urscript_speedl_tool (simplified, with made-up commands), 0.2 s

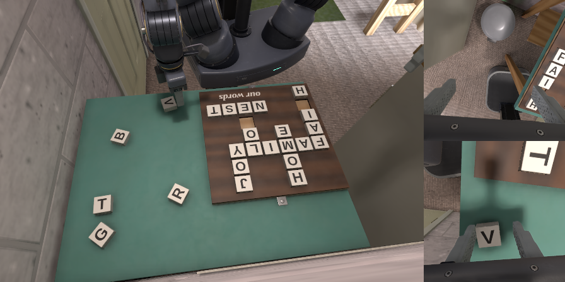R -97 554 467, 1 100 1, 32 0 -95, 53. L 510 371 424, 0 100 0, -92 0 -38, 110. Base. Camera 615, 1 88 48, 100 -1 0

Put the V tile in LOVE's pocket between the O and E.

right: speedl(in_tool([-0.092, -0.049, 0.071, 0.00, 0.00, -0.07]), a=5)
right: rq_move(132)
left: speedl(in_tool([0.000, 0.000, 0.000, 0.00, 0.00, 0.00]), a=5)
left: rq_move(0)
set_base([0.000, 0.000, 0.00])
